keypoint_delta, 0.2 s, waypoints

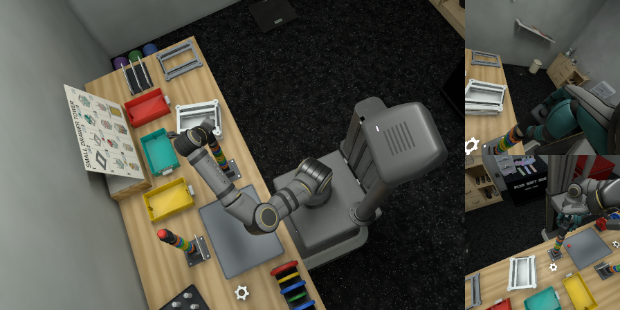R -264 1109 539, -17 98 10, 52 0 85, 23, tips 12 14 104, 13 63 106, 5 38 54. Base. Camera 2268, -15 92 37, 99 16 0

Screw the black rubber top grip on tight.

R502497523544500443450500465t500492500i500509500m500499508 B501500500
